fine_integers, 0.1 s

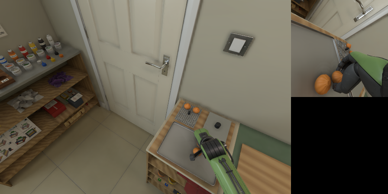R 411 -332 38, 1 -34 -94, 100 1 0, 34, tips 15 21 124, 24 71 126, 6 71 125, -10 40 61. Base. Camera 129 -9 741, 67 -8 -74, -11 -99 0
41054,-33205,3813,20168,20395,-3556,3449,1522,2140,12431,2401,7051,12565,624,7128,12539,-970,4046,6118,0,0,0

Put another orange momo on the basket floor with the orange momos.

41521,-33111,6086,20064,20307,-3747,1949,1574,2598,12363,2378,6830,12500,619,6911,12485,-972,4045,6175,15,0,-6
